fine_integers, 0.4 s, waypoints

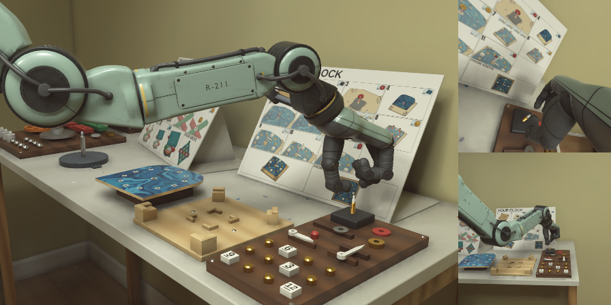R 846 6 896, 9 0 -100, 100 4 9, 8, tips 22 37 128, 24 74 130, 8 53 89, -14 48 80. Camera 397 -686 1164, 29 93 -24, 95 -30 0
84564,645,89638,21305,22201,1002,771,2222,3673,12844,2373,7434,13017,820,5275,8948,-1364,4824,7996

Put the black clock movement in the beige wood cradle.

84657,841,85545,21300,22195,1003,650,2222,3773,12844,2387,7528,13018,831,5275,8963,-1364,4822,7918
